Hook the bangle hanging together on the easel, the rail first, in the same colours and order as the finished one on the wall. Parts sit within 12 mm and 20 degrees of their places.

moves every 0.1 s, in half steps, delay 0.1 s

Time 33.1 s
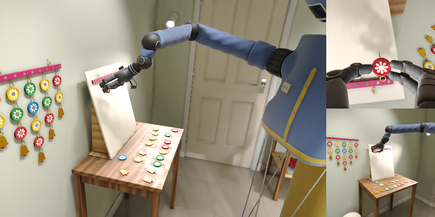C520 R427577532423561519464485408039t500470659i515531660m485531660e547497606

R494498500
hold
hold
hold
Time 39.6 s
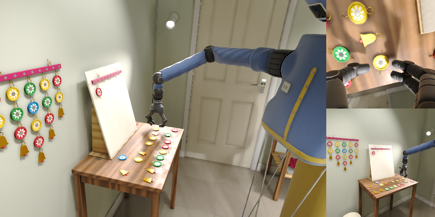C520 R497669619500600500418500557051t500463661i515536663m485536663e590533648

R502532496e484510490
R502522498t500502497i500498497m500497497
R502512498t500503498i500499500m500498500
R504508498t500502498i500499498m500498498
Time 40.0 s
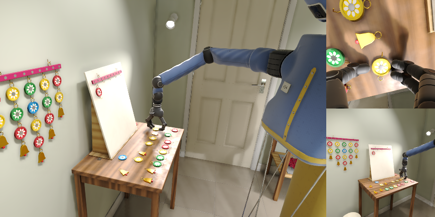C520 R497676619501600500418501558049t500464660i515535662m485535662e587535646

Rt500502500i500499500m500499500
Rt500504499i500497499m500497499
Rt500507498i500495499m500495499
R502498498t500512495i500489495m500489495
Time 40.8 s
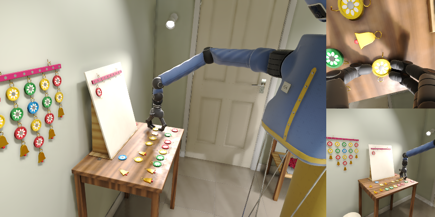C520 R498676619500600500418500558040t500469658i515532660m485531660e587536646

Rm500490497
R502496498t500511496
R502484498
R500468496500500502500t500512495i500489496m500489496
R498442490500498502500t500513495
R496420484500494504500
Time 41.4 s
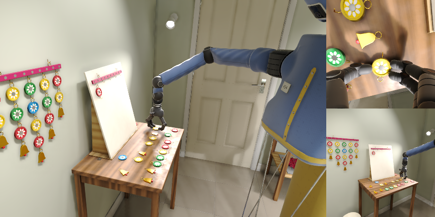C520 R497674619500600500418500558040t500469658i515531660m485531660e588535647

R493404472502484508500t500512495m500490496
R489394462506474512500i500490496
R481386448508462516500
R475382438510456518500t500511495m500491496
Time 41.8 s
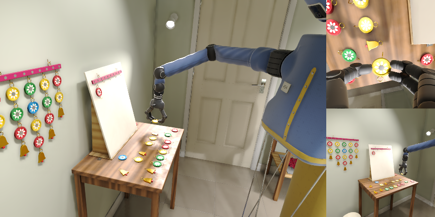C520 R495655613494600501413494548040t500469659i515531660m485531660e594530650

R471384433512452520500e500458498
R467386427514448520500
R463386421520444522500
R462390419522444522500
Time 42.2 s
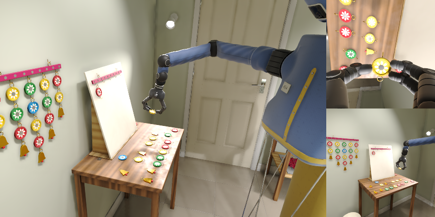C520 R488631600478597505404478514040t500469659i515531660m485531660e595522650

R458400419524446522500e474468484
R456404419526448522500e466464479
R452408419530448521500
R450412421532450519500
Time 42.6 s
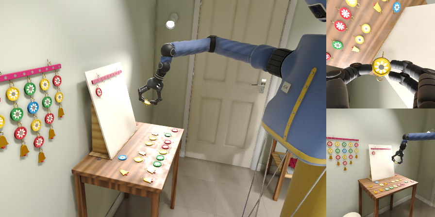C520 R478609583460591510411464470040t500469659i515531660m485530660e589515647

R447418423534452519500
R443422425536452519500e451466463
R437428427540454519500e447462457
R433434431542456519500
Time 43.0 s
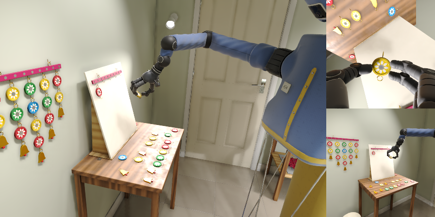C520 R465591567443581514435467432040t500469659i515531660m485530660e578507639

R423440435544458519500
R417448444544460517500e451480455
R415464458538466515500e457490461
R421478473530476513500e467500471
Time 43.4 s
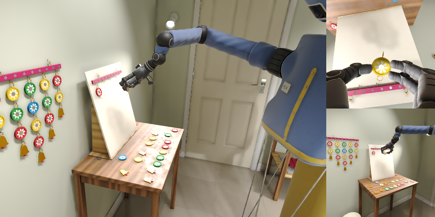C520 R448578554429568518464488408040t500469659i515531660m485530660e565500627

R436492489520486510500
R450500499510492506500i500491497m500492498
R468502503
R484500504
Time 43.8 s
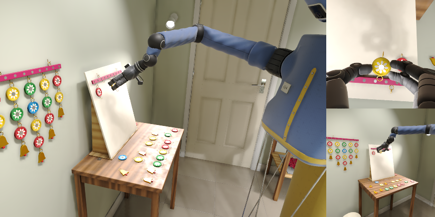C520 R432576551423561520477502403040t500469659i515531660m485530660e559500621

R494498500
R498498498
R500498498
hold
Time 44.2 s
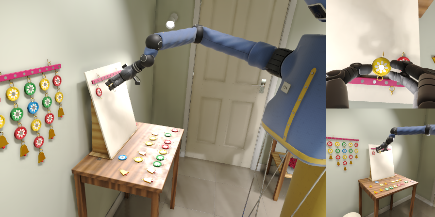C520 R430577551423560519477501403040t500469659i515532661m485531660e558500621

hold
hold
R496498498504498502500
R490498498508496502500
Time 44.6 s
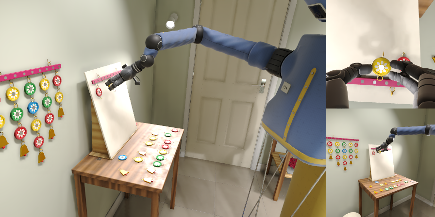C520 R430577552423560519477502403040t500469659i515532661m485531660e559501621

R486500498506496502500
R486502500504498500500
R488502502
R492500500500500502500
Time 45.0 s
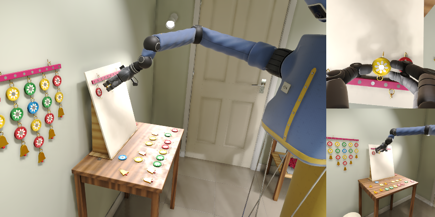C520 R426578552422559520479506402040t500469659i515532661m485531660e557501620

R496500498500500504500
R498502500502500508500e502506504
R496504500504500514500
R496506498504498518500
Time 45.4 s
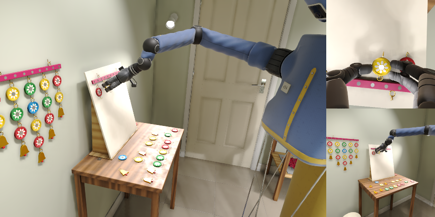C520 R424579553420556521478506403040t500469659i515532661m485531660e557502620

R496508498504498522500
R500508500504500524500
R502508498504500520500
R502504496504500516500
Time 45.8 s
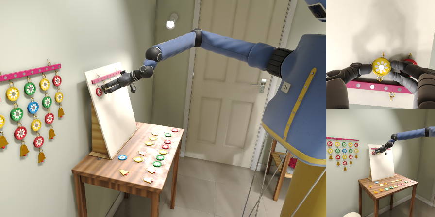C520 R423581553412542523478506403040t500469659i515532661m485531660e558506623

R504502496
hold
hold
hold
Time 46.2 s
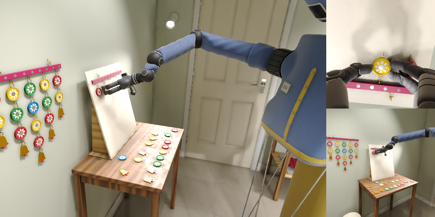C520 R423582553410538523477506403040t500469659i515532661m485531660e559508623

R502496498
Rt500508496i500493498m500494498
Rt500503499i500498500m500498500
R504498496t500499500i500501500m500501500
Rt500497500i500502500m500502500
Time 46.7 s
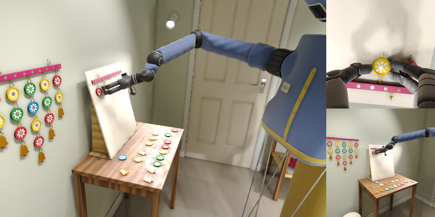C520 R423582553410538523477506403040t500469658i515532661m485531661e559508624

R506496496t500496500i500504500m500504499
R516492496t500496500i500502500m500503500
R528488493e510496508
R544486491i500500499e512492510
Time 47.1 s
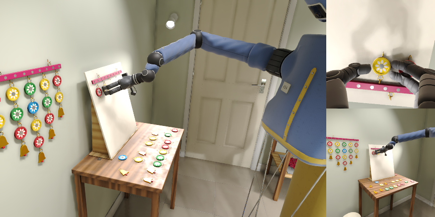C520 R424582553410538523478506403046t500466658i515534661m485534660e559508624

R558488489504498496500
R572492493514494488500
R582496500524488480500
R590506512533480469500e530476521
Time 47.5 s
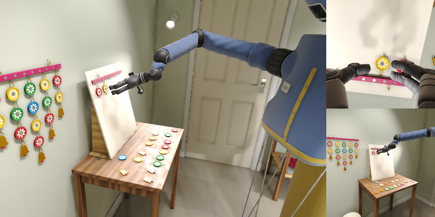C520 R435580551411540522480511403047t500465658i515534660m485534661e563507627

R594516520539476463500e536472523
R593522526541472461500e541480527
R585528530541470461500e543490531
R581534534539466461500e545500533
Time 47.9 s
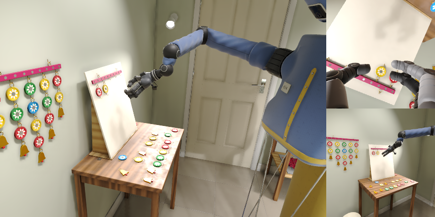C520 R455583555418554520503538408047t500465658i515534660m485534661e571502632

R577538535537466461500e545504533
R573540537535462461500e549510535
R571544537533460461500e549514535
R569546541531458463500e551518535
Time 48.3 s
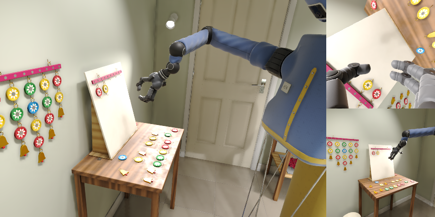C520 R473594563433572517543556429047t500465658i515534660m485534661e583502641

R567546541529456463500e549518533
R565552541525454464500
R561552539523454466500
R559556541521452468500
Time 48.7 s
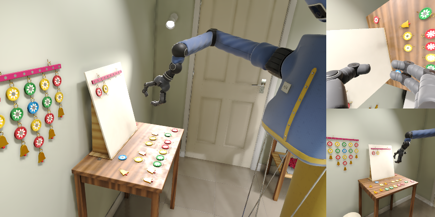C520 R485603571446583513572554457047t500465658i515534660m485534661e590505646

R557558541519450468500
R557562543515450468500e534522519
R557566543513448468500
R555570543511446470500
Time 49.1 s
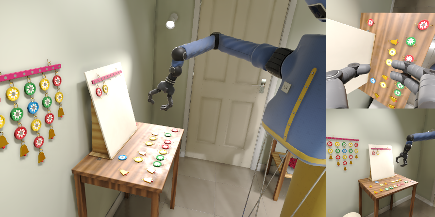C520 R498617580464593509593537494047t500465658i515534660m485534661e598510650

R551574543509446470500
R549580543505446472500
R547586541503446472500e502522504
R543588535502448476500e492516498
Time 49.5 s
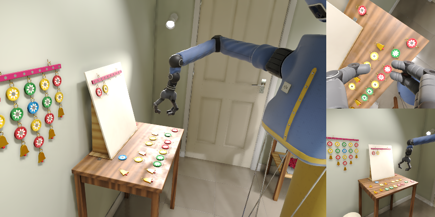C520 R510634590483598504593515534047t500465658i515534660m485534661e601516653

R537588529500454478500e482514494
R526582524498466484500e482526494
R518572516498480490500e488536498
R514560510500490496500e494540500
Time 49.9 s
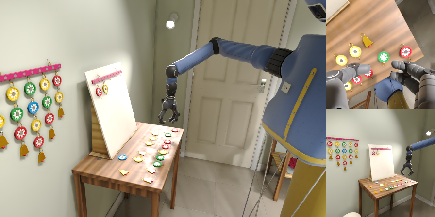C520 R518656597499600500577501564047t500465658i515534660m485534661e597522651

R510546504e500540502
R506530500e504534504
R502514498e502522502
R502506498e502512504
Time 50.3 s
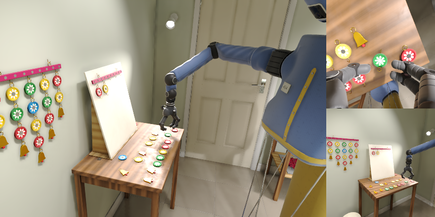C520 R519665598500600500575499566047t500465658i515534660m485534661e597527651

Re502510502
R502500498
hold
hold
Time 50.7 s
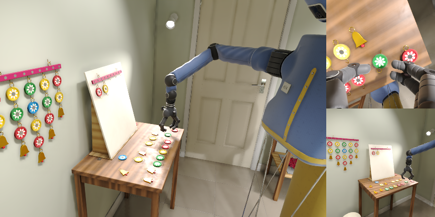C520 R519666598500600500575500566047t500465658i515534660m485534661e598529652

hold
hold
R500506498500502500500t500498502i500502503m500502502
R500516498
R500528498500502500500
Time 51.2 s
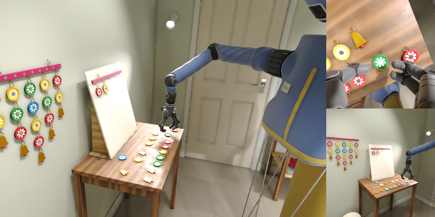C520 R519667598500600500576500566050t500464659i515536662m485535662e597529651

R500534498
R500530498t500500501
R502522498t500502498i500498497m500498497
R502514498t500503498i500498499m500498499
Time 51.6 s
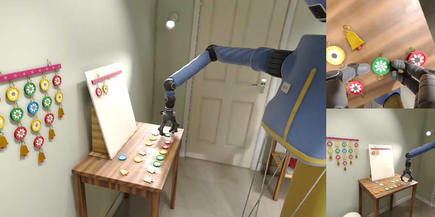C520 R519674598501600500576499565051t500463661i515536663m485536662e594532650

R502508498t500501498i500498498m500499498
Rt500501500i500499500m500499500
Rt500503500i500497500m500497500
Rt500506498i500495499m500495499
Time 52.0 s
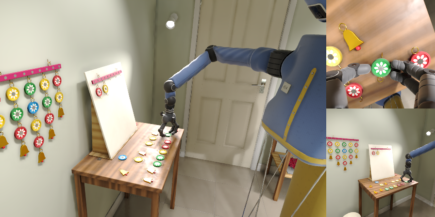C520 R519676598500600500576500565047t500465659i515534661m485534660e594533650

Rt500510496i500491497m500491497
Rt500513495i500488495m500488495
Ri500490496m500490496
Rm500489496
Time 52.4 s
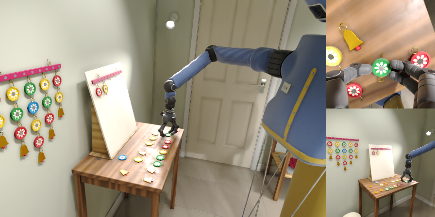C520 R519676598500600500576500565040t500469658i515531660m485531660e594533650

R502498498i500489496
Rt500512496
R502496498
R502484498
R500468496t500513495m500488496
R496444494500504502500m500489496
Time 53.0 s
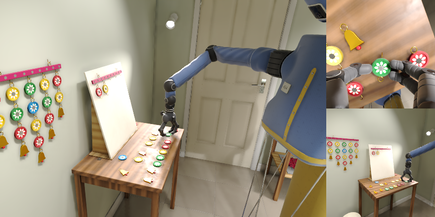C520 R519675598500600500576500565040t500469659i515531660m485531660e594532650

R492426490500508502500t500512494i500490496
R488414488500518506500t500512495m500490497
R482406482502532510500t500511495i500491497e520476508
R474396476502544516500e518474508
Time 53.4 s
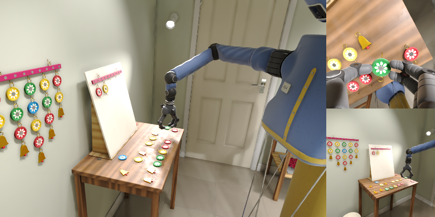C520 R516659597496600500582503557040t500469659i515531660m485531660e599529652

R465388471500552518500e514478506
R461392469498558520500e506478502
R457398467496558522500i500492497m500491496
R455404467494558522500
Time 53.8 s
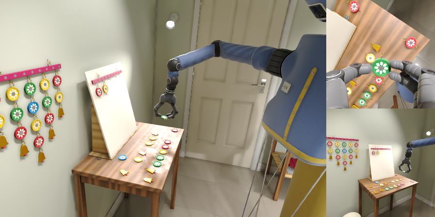C520 R508636591482598504596516521040t500469659i515531660m485531660e602524653

R455408467490558524500t500510495
R453414467488556524500
R453418469486556524500e486480492
R449422467484556524500e478478488
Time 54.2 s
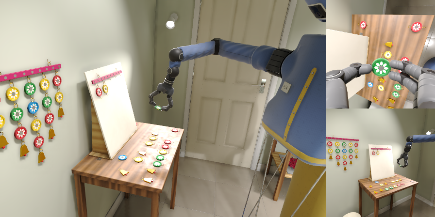C520 R497618584468594508592533478040t500469659i515531660m485531660e600520652

R447424467482554526500e476480486
R447426469481554528500
R447430469479552528500
R445432469477552528500
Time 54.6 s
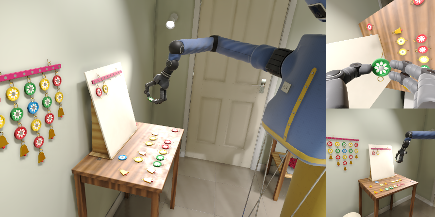C520 R485602578453588511567544440040t500469659i515531660m485531660e594515649

R441434471475550528500
R437438471473548529500e472486483
R435442473471548531500e472488483
R431444473469546531500e472492483
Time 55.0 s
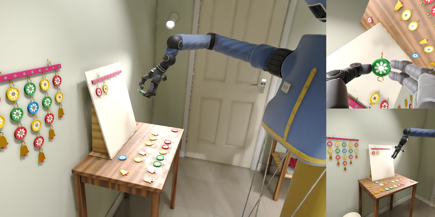C520 R471589573441579515531539413040t500469659i515531660m485531660e587511645

R428448475467544531500e472498483
R422454481467542533500e472504483
R418462484467538533500e472508483
R420472490469534529500e478510486
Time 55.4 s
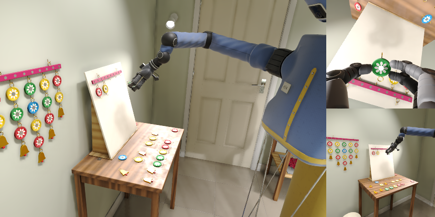C520 R454578569429568518493519402040t500469659i515531660m485531660e579509640

R426482495472526525500
R438492501482516516500
R454500503492506508500
R470502503
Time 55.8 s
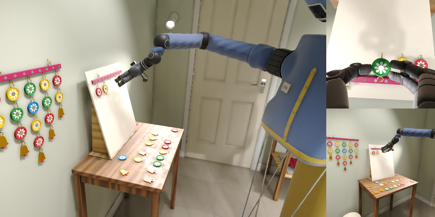C520 R438576569423561520475500403040t500469659i515531660m485531660e573511636

R484500502
R494498500
R500498498
R502498498
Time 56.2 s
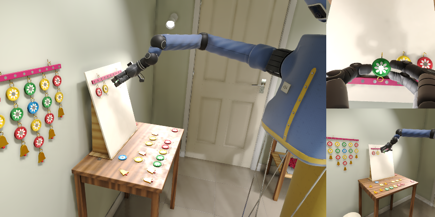C520 R434576569423560520475500403040t500469659i515531660m485531660e572512635

hold
hold
hold
R496500498502502504500
R490504498504504504500
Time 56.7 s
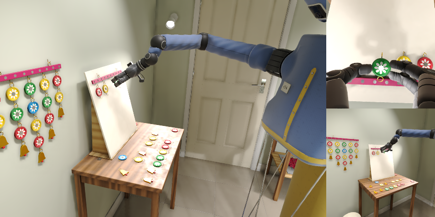C520 R434577570422560520475500403040t500469659i515531660m485531660e572512635

R486506498504504504500
R486502498
R490502500
R492500500
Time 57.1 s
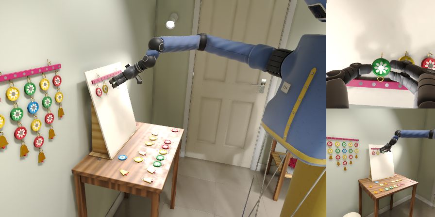C520 R431578570422558523473501404040t500469659i515531660m485531660e569513633

R494500500502500504500e500502500
R496502500502500508500
R496504498502500514500
R498506498504500518500
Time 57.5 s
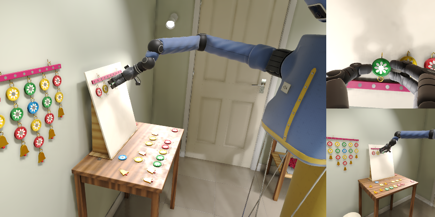C520 R429579571420555523473501404040t500469659i515531660m485531660e569513633

R498508498506500522500
R498508498506500524500
R500506498504498520500
R504506500502498516500
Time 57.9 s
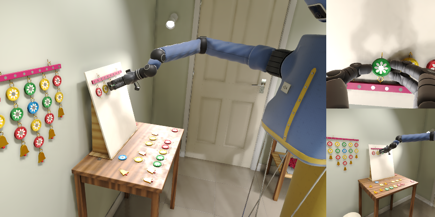C520 R427581571413541526472501404040t500469659i515531660m485531660e571518636

R504500498
hold
hold
hold
